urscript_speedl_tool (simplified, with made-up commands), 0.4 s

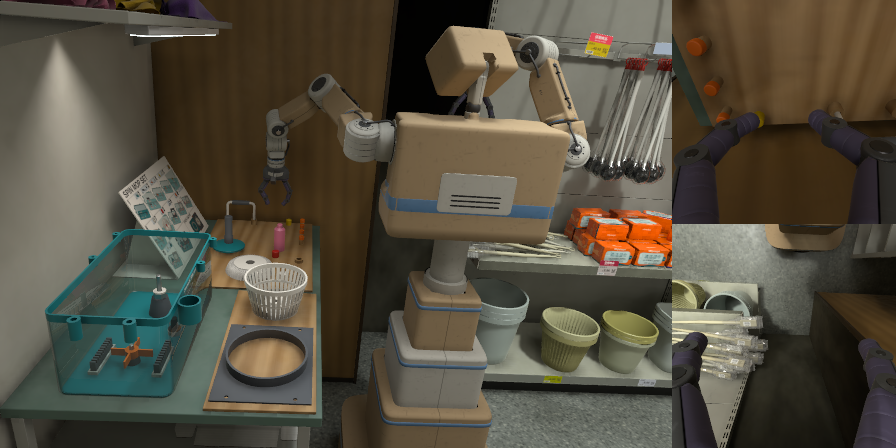R 475 236 1649, 0 100 0, -100 0 -4, 126, tips 0 -74 146, 0 74 147. L -177 580 1657, 0 98 19, -100 0 -4, 42, tips 0 29 147, 0 -29 147. Base. Camera 711, 3 37 93, 100 -7 0

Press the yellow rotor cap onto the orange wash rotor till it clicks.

right: speedl(in_tool([-0.001, 0.000, 0.000, 0.00, 0.00, 0.00]), a=5)
right: rq_move(0)
right: set_thumb([0.000, 0.000, 0.000])
right: set_index([0.000, 0.000, 0.000])
left: speedl(in_tool([-0.001, 0.000, 0.001, 0.00, 0.00, 0.00]), a=5)
left: rq_move(171)
left: set_thumb([0.000, 0.000, 0.000])
left: set_index([0.000, 0.000, 0.000])
set_base([0.053, -0.015, 0.000])
